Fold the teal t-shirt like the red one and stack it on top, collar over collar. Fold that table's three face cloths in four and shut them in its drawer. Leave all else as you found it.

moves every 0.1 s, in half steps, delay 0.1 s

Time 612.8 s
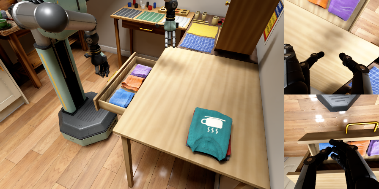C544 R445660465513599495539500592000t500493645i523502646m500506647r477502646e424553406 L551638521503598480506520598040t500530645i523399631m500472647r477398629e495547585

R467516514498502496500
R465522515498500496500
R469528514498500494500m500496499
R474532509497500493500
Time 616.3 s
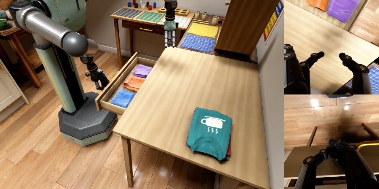C544 R443691466534593486539500592000t500492644i523502646m500507647r477502645e435584415 L550638521503598480506520598040t500530645i523399631m500472647r477398629e495547585

R533500486498500494500
R533500486498502494500
R532500484497502493500
R532500484497500493500e483510481
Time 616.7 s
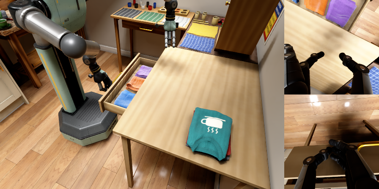C544 R449692464537592485539500592000t500492644i523502646m500507647r477501645e433584413 L550638521503598480506520598040t500530645i523399631m500472647r477398629e495547585

R532498484497500493500m500496499e480514478
R532498484e481510482
R533500486498502494500
R533500486499502492500
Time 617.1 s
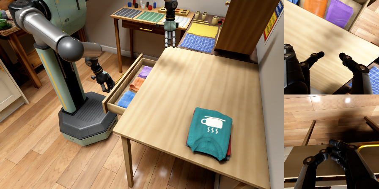C544 R454692461540590483539500592000t500492644i523502646m500506647r477502645e430587410 L551638521503598480506520598040t500530645i523399631m500472647r477398629e495547585

R533500486499500492500
R534498483497500493500
R532498484
R532498484498502494500
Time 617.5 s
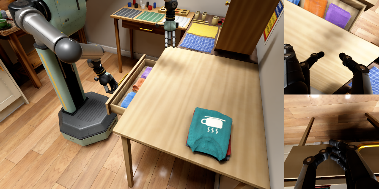C544 R460692459543588482539500592000t500492644i523502646m500506647r477501645e429587408 L551638521503598480506520598040t500530645i523399631m500472647r477398629e495547585

R532498484497502493500
R532500484497500493500
R533498486497500493500e500492496
R534498483e500490500
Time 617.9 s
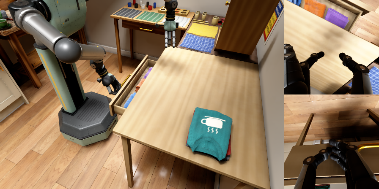C544 R465693457546587480539500592000t500492644i523502646m500506647r477501645e428587408 L551638521503598480506520598040t500530645i523399631m500472647r477398629e495547585

R535498485499500494500e493494494
R534498483499502494500e486506489
R532498484498502494500e489510490
R532498484498500494500e490506491
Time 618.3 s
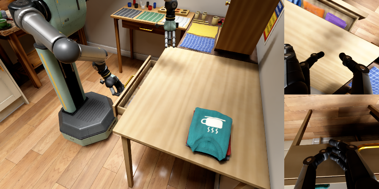C544 R470693455549585480539500592000t500492644i523502646m500506647r477500645e427587407 L551638521503598480506520598040t500530645i523399631m500472647r477398629e495547585

R532498484497500493500t500502499e492504492
R534498483m500497498e497500497
R534498483498502494500e500498500
R532498484498502494500e503496501
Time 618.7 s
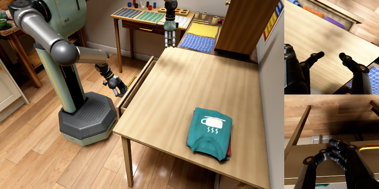C544 R476693452551583478539500592000t500492644i523502646m500506647r477500645e426588405 L550638521503598480506520598040t500530645i523399631m500472647r477398629e495547585

R532498484499500494500m500497499e501492502
R534498483499500494500
R534498483498502494500
R534498483498502494500
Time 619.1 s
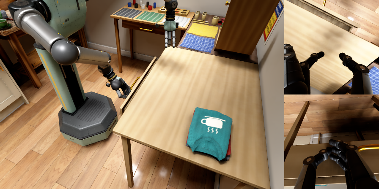C544 R481693450554581478539499592000t500492644i523502646m500507647r477500644e426587405 L551638521503598480506520598040t500530645i523399631m500472647r477398629e495547585

R532498484498500494500
R532498484497500493500
R532498484
R532498484498502494500e500504500
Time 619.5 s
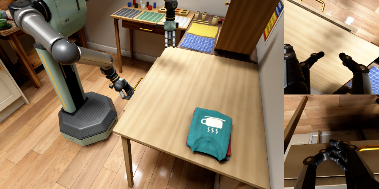C544 R486694447557579476539500592000t500492644i523502646m500507647r477500644e427587406 L551638521503598480506520598040t500530645i523399631m500472647r477398629e495547585

R529498485t500503499m500496499e493512494
R521498489500500496500e489512496
R516496491
hold
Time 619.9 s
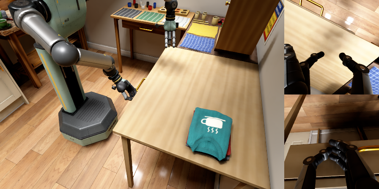C544 R491694446558577476539500592000t500492644i523502646m500506647r477499644e425589405 L551638521503598480506520598040t500530645i523399631m500472647r477398629e495547585

R508496494499502498500
hold
R508496494
hold
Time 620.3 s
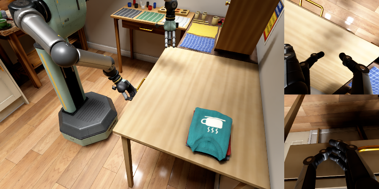C544 R491694446559577475539500592000t500492644i523502646m500506647r477499644e425589405 L551638521503598480506520598040t500530645i523399631m500472647r477398629e495547585

R510496493
R514496492
R514496492
R514496492t500502499
R514496492
